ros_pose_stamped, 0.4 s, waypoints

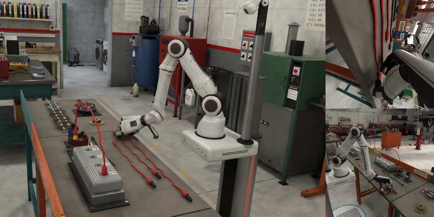R 409 -424 888, -4 -82 -58, 100 -1 -5, 18, tips 24 39 154, 24 95 156, 9 62 105, -14 57 94, -31 56 84. Base. Camera 1099 1468 1622, -43 -86 -26, -90 43 6
pose: {position: {x: 0.4087, y: -0.4243, z: 0.8876}, orientation: {x: 0.623, y: 0.633, z: -0.342, w: 0.308}}
gripper: {position: 0.0183}
thumb: {thumb_x: 0.0244, thumb_y: 0.0388, thumb_z: 0.1544}
index: {index_x: 0.0242, index_y: 0.0948, index_z: 0.1562}
middle: {middle_x: 0.0086, middle_y: 0.0620, middle_z: 0.1052}
ring: {ring_x: -0.0139, ring_y: 0.0570, ring_z: 0.0938}
little: {little_x: -0.0305, little_y: 0.0556, little_z: 0.0841}
base: {forward: 0.0000, left: 0.0000, turn_left: 0.000}

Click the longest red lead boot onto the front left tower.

pose: {position: {x: 0.4082, y: -0.4245, z: 0.8864}, orientation: {x: 0.622, y: 0.633, z: -0.345, w: 0.305}}
gripper: {position: 0.0109}
thumb: {thumb_x: 0.0244, thumb_y: 0.0438, thumb_z: 0.1544}
index: {index_x: 0.0242, index_y: 0.0898, index_z: 0.1562}
middle: {middle_x: 0.0086, middle_y: 0.0620, middle_z: 0.1053}
ring: {ring_x: -0.0139, ring_y: 0.0569, ring_z: 0.0934}
little: {little_x: -0.0304, little_y: 0.0556, little_z: 0.0841}
